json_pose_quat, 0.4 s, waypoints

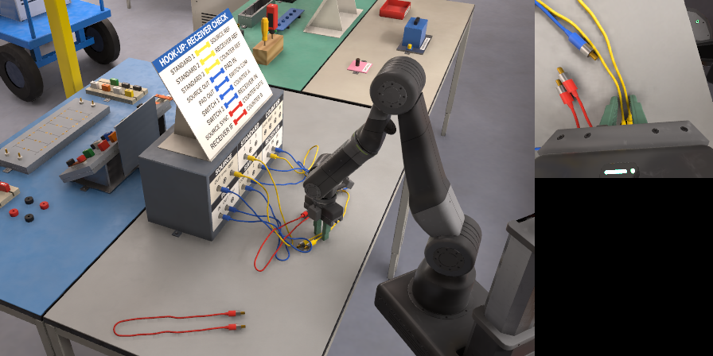R 383 172 13, 0 0 -100, -97 -24 0, 22. Camera -656 863 1136, 72 -36 -60, -44 -90 0
{"arm": {"position": [0.383, 0.172, 0.013], "rotation": [0.001, 0.786, -0.618, 0.000], "gripper": 0.022}}

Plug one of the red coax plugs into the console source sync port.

{"arm": {"position": [0.383, 0.172, 0.012], "rotation": [0.000, 0.786, -0.618, 0.000], "gripper": 0.000}}
